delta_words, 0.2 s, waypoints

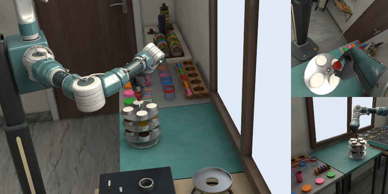R -90 718 1445, 0 100 0, -56 0 83, 17, tips 15 24 124, 16 67 125, 7 45 63, -10 43 56, -22 42 51. Base. Camera 1745, -4 46 89, 100 9 0

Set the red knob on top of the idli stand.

R down 2 near 6 tipnear 1 close 15t501515496i502486496m500499500r500500500l500500500 B500500500
